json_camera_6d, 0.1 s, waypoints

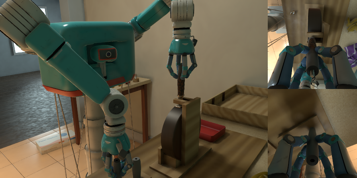R -48 242 647, 4 96 27, -88 -10 47, 19, tips 0 -16 122, 16 0 121, 0 16 122, -16 0 122. L 165 -47 765, 5 96 26, 100 -6 4, 20, tips 0 16 121, 17 0 121, 0 -17 121, -16 0 122. Base. Camera 500, -4 -96 -26
{"right": {"position": [-0.048, 0.242, 0.647], "rotation": [-0.474, 0.255, -0.843, -0.880, -0.099, 0.465], "gripper": 0.019, "thumb": [0.000, -0.016, 0.122], "index": [0.016, 0.000, 0.121], "middle": [0.000, 0.016, 0.122], "ring": [-0.016, 0.000, 0.122]}, "left": {"position": [0.165, -0.047, 0.765], "rotation": [-0.056, -0.257, 0.965, 0.997, -0.061, 0.042], "gripper": 0.020, "thumb": [0.000, 0.016, 0.121], "index": [0.017, 0.000, 0.121], "middle": [0.000, -0.017, 0.121], "ring": [-0.016, 0.000, 0.122]}, "base": [0.000, 0.000, 0.000]}

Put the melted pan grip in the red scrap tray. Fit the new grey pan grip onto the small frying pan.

{"right": {"position": [-0.048, 0.242, 0.647], "rotation": [-0.481, 0.254, -0.839, -0.876, -0.099, 0.472], "gripper": 0.004, "thumb": [0.000, 0.003, 0.110], "index": [-0.011, 0.000, 0.103], "middle": [0.000, -0.011, 0.103], "ring": [0.011, 0.000, 0.103]}, "left": {"position": [0.166, -0.047, 0.765], "rotation": [-0.056, -0.257, 0.965, 0.997, -0.061, 0.042], "gripper": 0.004, "thumb": [0.000, -0.006, 0.107], "index": [-0.015, 0.000, 0.098], "middle": [0.000, 0.015, 0.099], "ring": [0.015, 0.000, 0.098]}, "base": [0.000, 0.000, 0.000]}
